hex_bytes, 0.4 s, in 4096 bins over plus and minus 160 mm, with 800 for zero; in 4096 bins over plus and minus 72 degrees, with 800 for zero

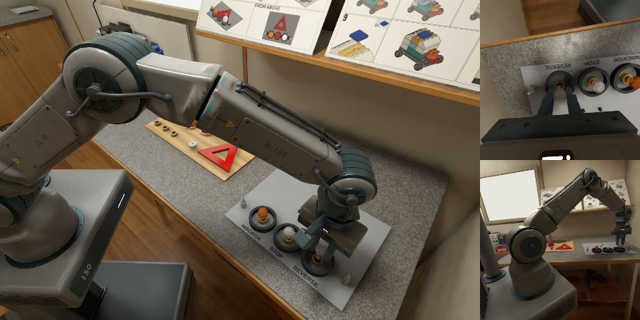R 146 511 258, -1 100 0, -71 -1 71, 23. Base. Camera 1355, -3 68 73, 100 5 0

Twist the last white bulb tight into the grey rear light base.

7FD7FE88E800800800D01800800800
